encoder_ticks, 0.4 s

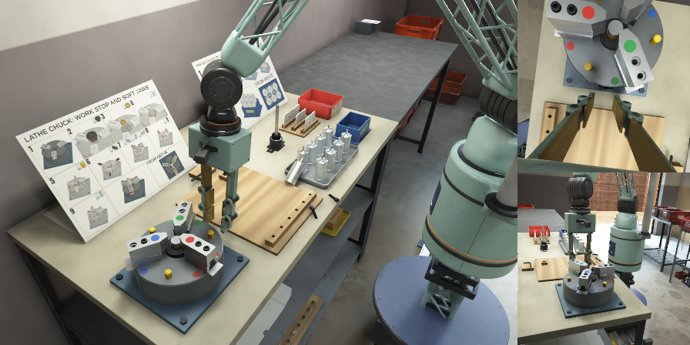R joints -47 41 101 10 33 -52, 562 619 69, 0 13 -99, 100 1 0, 44. Torso joints 77. Base. Camera 94 1133 701, 45 -67 -58, -83 -56 1
1512,2512,3201,2161,2420,1462,44,77,0,0,2048

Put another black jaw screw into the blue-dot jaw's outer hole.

1512,2526,3203,2190,2395,1432,44,77,0,0,2048
